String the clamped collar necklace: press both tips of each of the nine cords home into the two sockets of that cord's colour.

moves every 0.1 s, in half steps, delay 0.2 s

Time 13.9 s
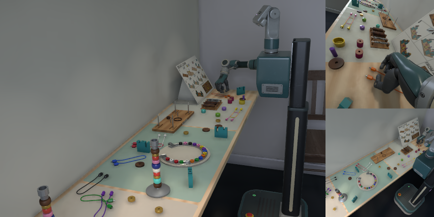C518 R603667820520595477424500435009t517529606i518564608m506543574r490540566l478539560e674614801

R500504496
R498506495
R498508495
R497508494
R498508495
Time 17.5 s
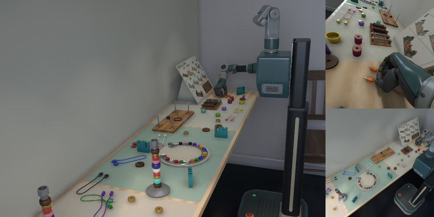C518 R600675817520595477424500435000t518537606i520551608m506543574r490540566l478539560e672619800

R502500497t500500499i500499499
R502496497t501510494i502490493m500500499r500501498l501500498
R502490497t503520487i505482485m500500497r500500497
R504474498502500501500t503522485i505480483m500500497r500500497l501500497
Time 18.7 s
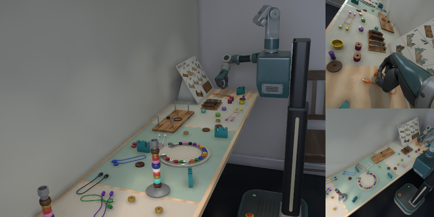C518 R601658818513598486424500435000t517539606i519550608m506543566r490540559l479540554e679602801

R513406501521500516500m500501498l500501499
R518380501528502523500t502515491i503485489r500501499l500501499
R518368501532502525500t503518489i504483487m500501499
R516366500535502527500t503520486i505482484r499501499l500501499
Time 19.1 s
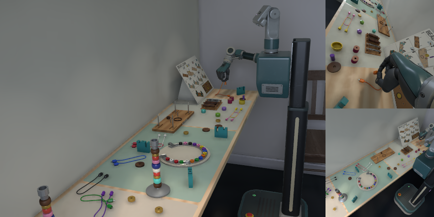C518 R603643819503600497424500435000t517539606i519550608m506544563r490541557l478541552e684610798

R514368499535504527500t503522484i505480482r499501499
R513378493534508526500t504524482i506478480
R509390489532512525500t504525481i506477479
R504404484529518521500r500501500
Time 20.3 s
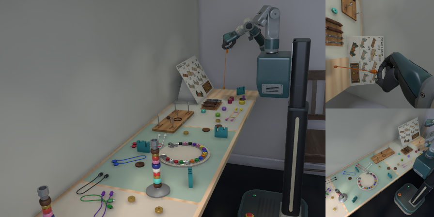C518 R603586812485579559403500476000t517539607i519550608m507546561r490544554l478543550e684609798

R479484451506550501500t503517489i504484487
R482486455504546500500t503519487i504482485
R481486460503540499500t503522485i505480483
R486488464503534499500t504524482i506478480
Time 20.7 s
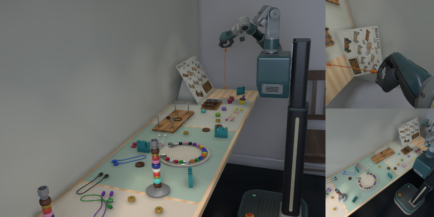C518 R600582803508576565401500512000t517539607i519550608m507546562r490544556l478542551e681591801

R487490470503530499500t504525480i506477478
R490492474503526499500t503522484i505480482
R492492477501522498500t503518488i504483486m500500499r500500498l500501499
R495494484500516500500t502514492i503487490
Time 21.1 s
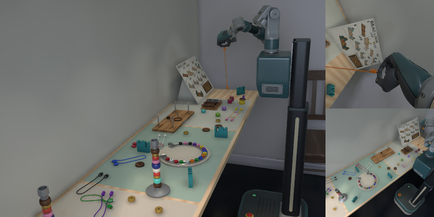C518 R597580797524574563407500536000t517539606i519550608m507546562r490544556l478542551e674571801

R497496489500510500500t502513492r500500499
R499496493m500500501r500500501l500499501e500488496
R501496494500502500500i503487490e505492496
hold
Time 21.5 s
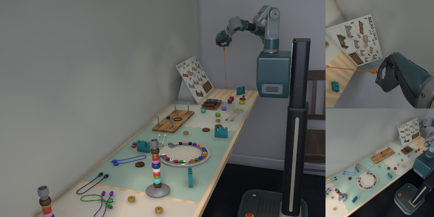C518 R596579794531574560411500545000t517539607i519550608m507546561r490544554l478543550e670561799

hold
R499500497l501500500
hold
hold
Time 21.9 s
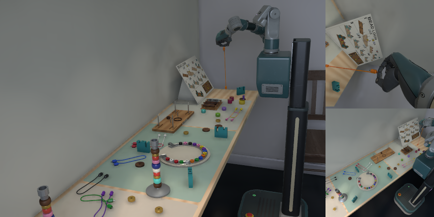C518 R596579794531574560411500546000t517539607i519550608m507546562r490544555l477542551e670560798

R502498497
hold
B500502500
B499505500
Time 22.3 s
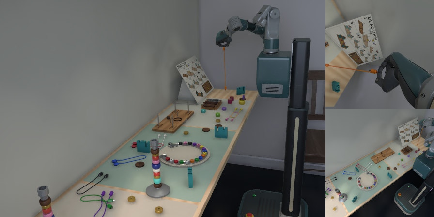C518 R596579794531574560411500546000t517539607i519550608m507546562r490544556l478542550e670560798

B499510500
B498514500
B498519500
B497523500
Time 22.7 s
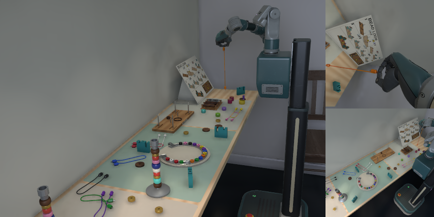C518 R596579792531574560411500546000t517539607i519550608m507546562r490544556l478542550e669560796

B496527500
B496531500
B496535500
B495539500
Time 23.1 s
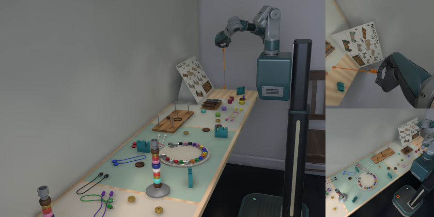C518 R593579782531574560411500546000t517539607i519550608m507546562r490544556l478542550e667559787

B494542500
B494546500
B494550500
B493553501
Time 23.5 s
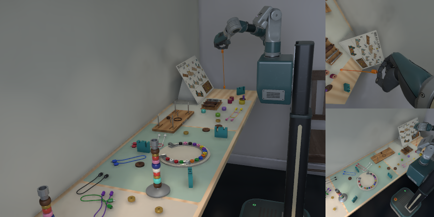C518 R589579766531574560411500546000t517539607i519550608m507546562r490544556l478542550e663559772

B493556501
B493559500
B492562500
B492564500
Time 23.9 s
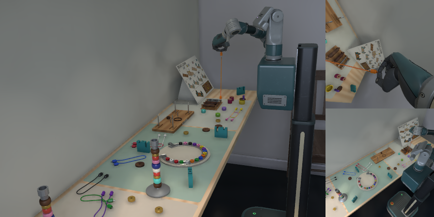C518 R583579744531574560411500545000t517539607i519550608m507546562r490544556l478542550e658559751

B491567500
B491569500
B491571500
B491573501
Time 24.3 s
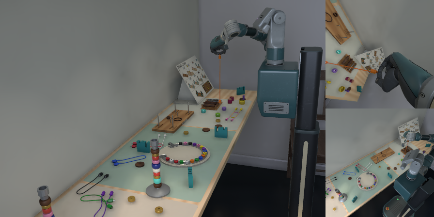C518 R577579717531574560411500546000t517539607i519550608m507546562r490544556l478542550e651560725

B491574500
B490576500
B490577500
B490578500
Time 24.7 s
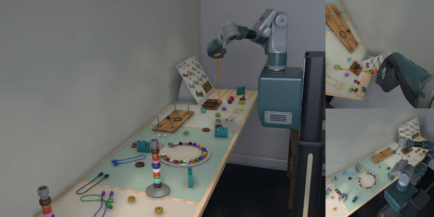C518 R569579688531574560411500545000t517539607i519550608m507546562r490544556l478542550e643560696

B490578500
B490579500
B490579501
B490579501
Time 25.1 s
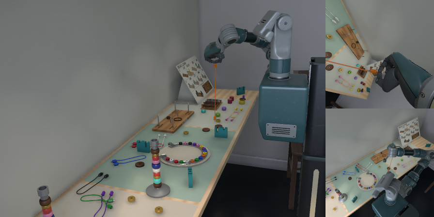C518 R561579656531574560411500545000t517539607i519550608m507546562r490544556l478542550e635560664

B490578500
B490578500
B490577500
B490577501
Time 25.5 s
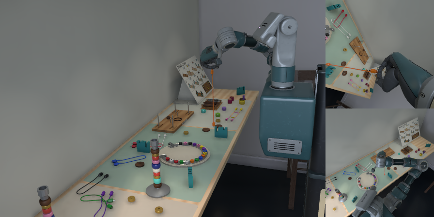C518 R552579624531574560411500545000t517539607i519550608m507546562r490544556l478542550e627560632

B490575500
B491574500
B491572500
B491570500
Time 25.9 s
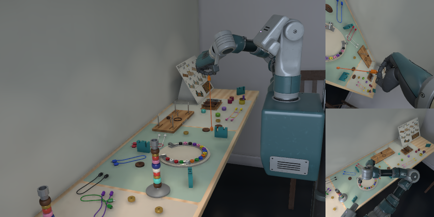C518 R545579593531574560411500545000t517539607i519550608m507546562r490544556l478542550e619560601

B491567500
B492565500
B492563501
B492560500
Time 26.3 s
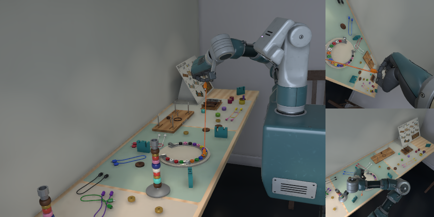C518 R538579565531574560411500545000t517539607i519550608m507546562r490544556l478542550e612560573

B492557500
B493554500
B494551501
B494547500
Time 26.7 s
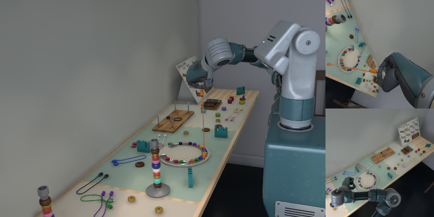C518 R531579540531574560411500545000t517539607i519550608m507546562r490544556l478542550e606560548

B495544500
B495540500
B495536500
B495532500
